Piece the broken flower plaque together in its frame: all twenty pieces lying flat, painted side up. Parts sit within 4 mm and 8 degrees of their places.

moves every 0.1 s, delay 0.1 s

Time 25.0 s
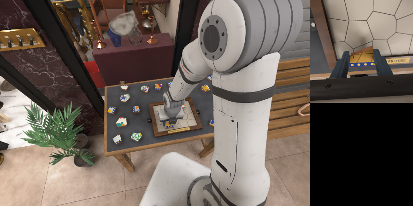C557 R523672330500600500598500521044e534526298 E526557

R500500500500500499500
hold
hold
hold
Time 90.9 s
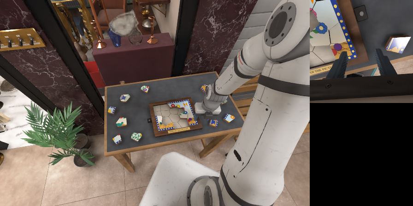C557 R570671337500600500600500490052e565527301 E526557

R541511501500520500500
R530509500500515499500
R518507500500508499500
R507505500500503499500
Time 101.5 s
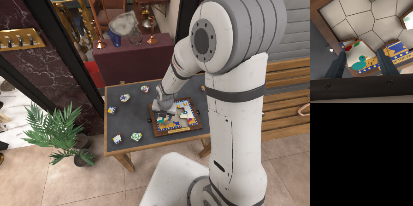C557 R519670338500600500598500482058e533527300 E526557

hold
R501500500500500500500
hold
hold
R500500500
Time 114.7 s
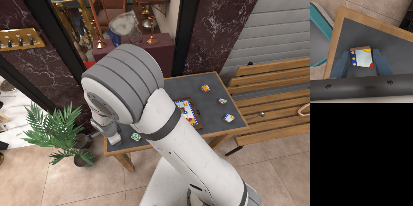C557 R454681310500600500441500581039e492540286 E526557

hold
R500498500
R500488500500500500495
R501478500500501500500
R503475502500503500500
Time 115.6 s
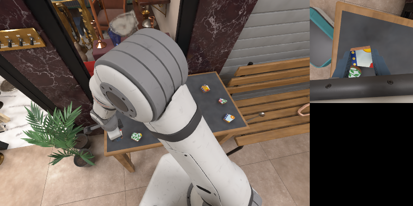C557 R460669315500600500461500592038e502532284 E526557

R536498527500538500500
R538500528500540500500
R538500528500541500500
R538499528500541500500
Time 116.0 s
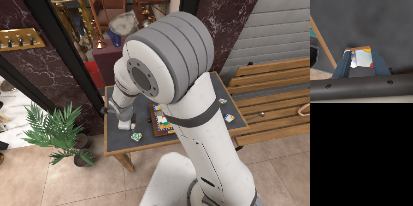C557 R476668326500600500517500598038e510530291 E526557

R538500528500540500500
R538500528500540500500
R538501528500540499500
R538502528500540499500
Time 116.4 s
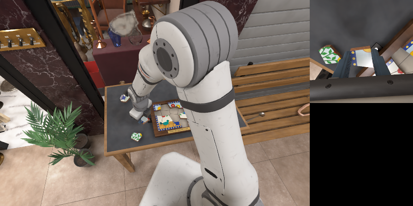C557 R491669338500600499569501572038e519530297 E526557

R537504527500539500500
R534505524501536500500
R528506520501530500500
R518505513500520500500
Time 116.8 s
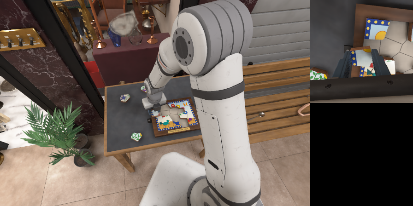C557 R505671348500600500596500528038e526532304 E526557

R510503507500510500500
R503501503500504499500
hold
hold
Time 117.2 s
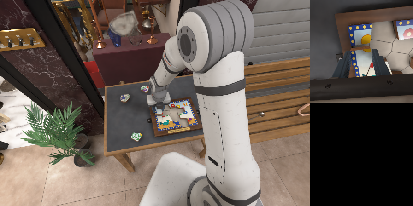C557 R508672350500600500598500519038e527533306 E526557

hold
R501500499
R500502499500499500500
R500503500
R500505500
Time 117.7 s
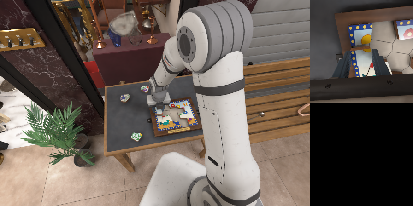C557 R508672350500600500598500519038e527534306 E526557

R500505500
R500506500
R500505500
R500505500
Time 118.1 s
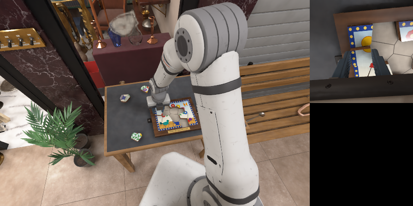C557 R508675350501600500598500520038e526535308 E526557

R500505500
R500505500
R500504500
hold
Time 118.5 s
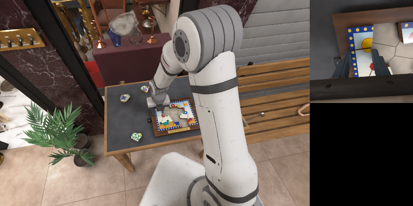C557 R508677350500600500598500520038e526536309 E526557

hold
R500500499500500500510
R500500499500500500506
hold
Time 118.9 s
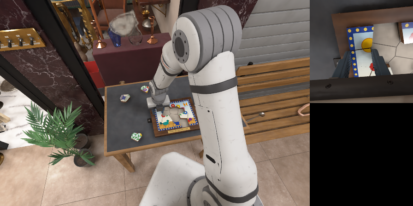C557 R508677350501600500598499520045e526536309 E526557

hold
R500499500
R500494500
R500487500500500500531
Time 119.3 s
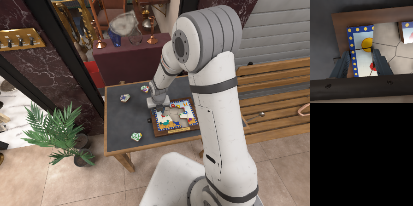C557 R508676350501600500598500520044e526536308 E526557

R497485502500499500500
R491486505
R479491511500497500500
R468495518500495500500
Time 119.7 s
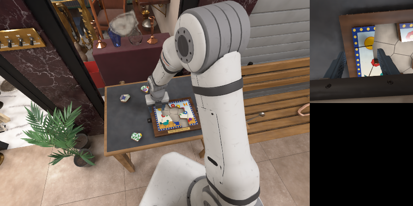C557 R504671352500600500598500522068e525534306 E526557

R458498523500494500500
R453499526500493500500
R451500526500493501500
R451501526500493501500
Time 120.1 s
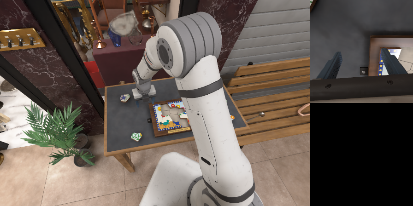C557 R485670362501600499595500531075e516541310 E526557

R451504526500493500500
R451508526500493500500
R456510524501494501500
R463511521501495501500
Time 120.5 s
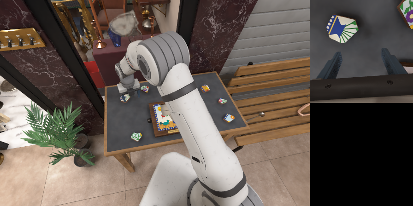C557 R465673373501600499592500540075e505554315 E526557

R474509514
R485507508500498500500
R494503504
R499501501
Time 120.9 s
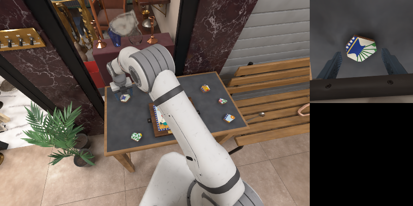C557 R457676377501600499590500543075e501562317 E526557

R500500500
hold
hold
R500503501
R501507501
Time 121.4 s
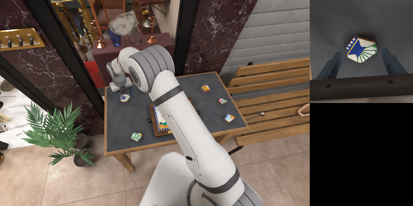C557 R457676377501600500590500543075e501562317 E526557

R501510501500499500500
R501509500
R500507500
R500504500500500500483
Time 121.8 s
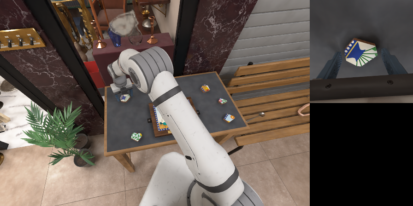C557 R457680377501600500590500544075e500564318 E526557

hold
hold
hold
hold
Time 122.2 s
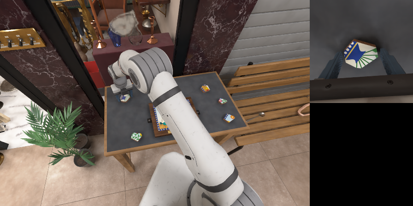C557 R457681378500600500590500544063e500564319 E526557

hold
R500499500
R500490500500500500495
R500479500
R503474498500498500500
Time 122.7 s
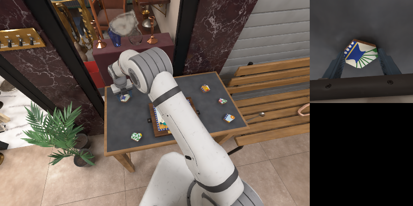C557 R457678377500600500590500544062e501562317 E526557

R507476496500495500500
R518481492500486500500
R531487486500477500500
R542493480500468500500
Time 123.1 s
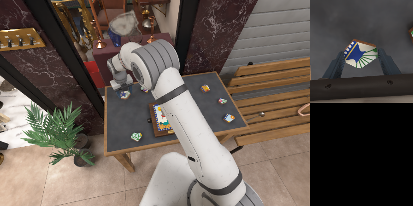C557 R463669375500600500583500556062e507552314 E526557

R548497477500463500500
R551499476500460499500
R552500476500459499500
R552500475500459499500
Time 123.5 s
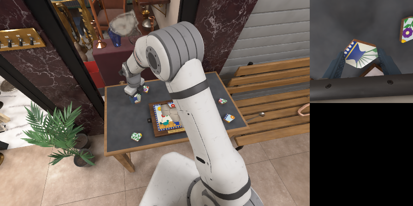C557 R483668366500600500542500591062e517541310 E526557

R552500475499460499500
R551500476499459499500
R551500476500459500500
R552502476500459500500
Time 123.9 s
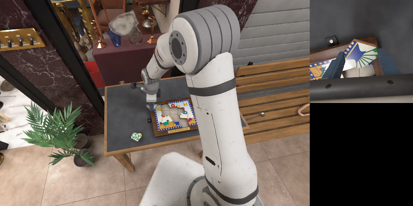C557 R505668356500600499484501599062e528533306 E526557

R552503476500460499500
R546505478500463499500
R540506481500468499500
R528505486500478499500
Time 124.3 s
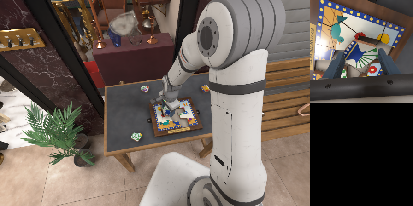C557 R525670346500600499435500576062e538529304 E526557

R515503493500487500500
R505501497
hold
R500500500
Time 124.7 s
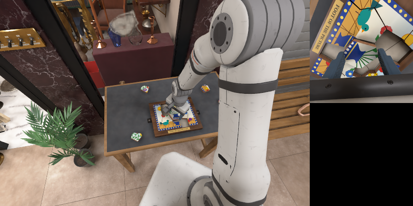C557 R531671343500600499423500564062e540529304 E526557

hold
hold
R500501501500499500500
R500503502500498500500
R500505502
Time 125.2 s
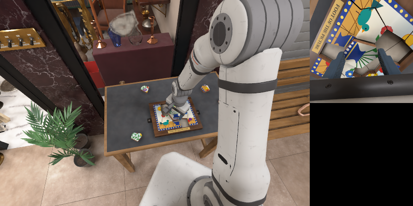C557 R531672344500600499422500563062e540529305 E526557

R500505500501499500500
R500505499
R500505499
R500506500
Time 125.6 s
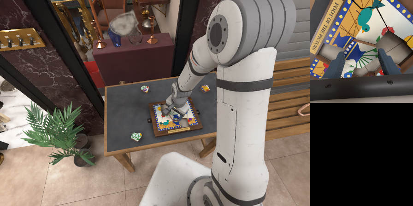C557 R531674344500600500421500562062e540530306 E526557

R500506501
R500505500
R500504500
R500503500
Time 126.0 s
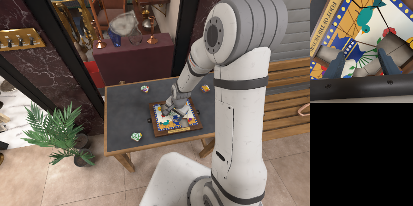C557 R531677344500600500421500562062e539532308 E526557

hold
hold
R500501500500500500510
R500501500500500500506
hold
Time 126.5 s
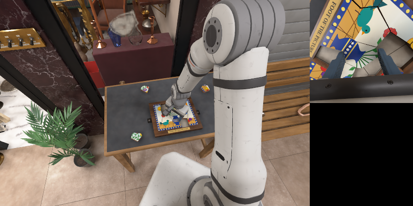C557 R531677344500600500422500562063e539532309 E526557

R500500500
R500495500
R500488500
R498484498500500500492
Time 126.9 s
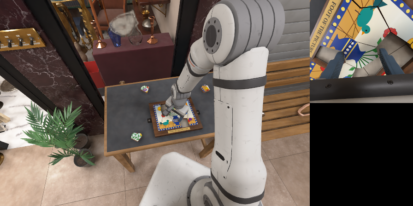C557 R531676344500600500422500562068e539531307 E526557

R493484495
R483488491500499500500
R470493483500498500500
R459497477500498500500
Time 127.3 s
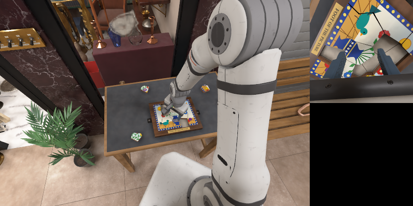C557 R526670341500600500421500561060e536527301 E526557

R452499473500498500500
R449500473500498500500
R449501472499498500500
R449503471499497501500
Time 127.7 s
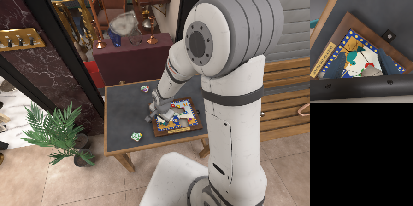C557 R506670330501600500419500559060e524527295 E526557

R448506471
R451509473500498501500
R457511477500498500500
R468511483
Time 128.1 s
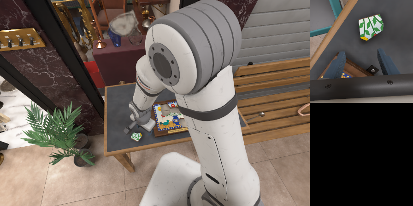C557 R486673318501600500417500556060e511530290 E526557

R481509490499499501500
R491505496
hold
hold
